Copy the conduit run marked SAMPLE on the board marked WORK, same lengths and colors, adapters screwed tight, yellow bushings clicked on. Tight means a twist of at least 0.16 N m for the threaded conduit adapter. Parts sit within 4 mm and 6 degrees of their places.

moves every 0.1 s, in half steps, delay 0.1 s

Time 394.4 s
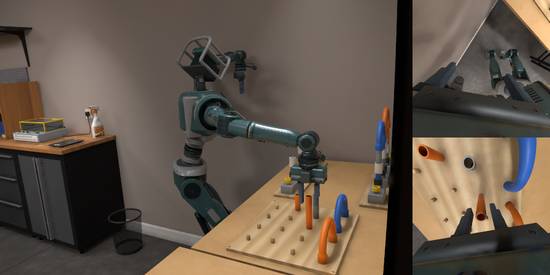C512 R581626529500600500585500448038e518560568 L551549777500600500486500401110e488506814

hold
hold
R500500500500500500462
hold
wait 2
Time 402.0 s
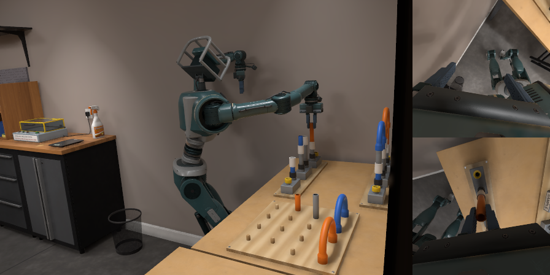C512 R633595699500600500585500448025e583553644 L551549777500600500486500401110e488506814

hold
hold
hold
R500492500
R500468500
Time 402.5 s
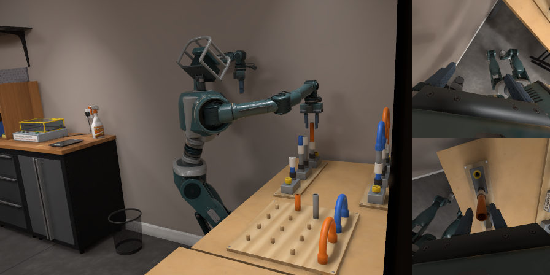C512 R633595699500600500585500448038e583553644 L551549777500600500486500401110e488506814

R497448490
R490446466
R484462436
R478490412502500501500
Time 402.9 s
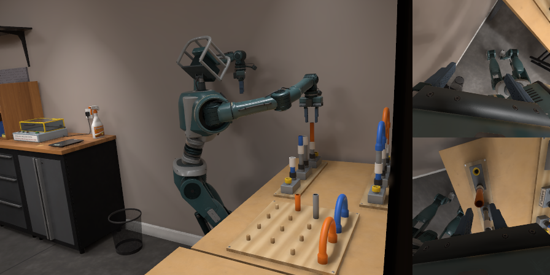C512 R631586695500600500586500448038e583549642 L551549777500600500486500401110e488506814

R473514397e481504390
R471524392e470504385
R469524393
R470524394
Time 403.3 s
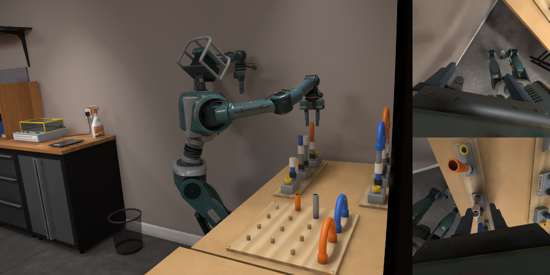C512 R626588673501600501586500448038e579550620 L551549777500600500486500401110e488506814

R470526394
R470524394
R470524394499500502500
R471524392
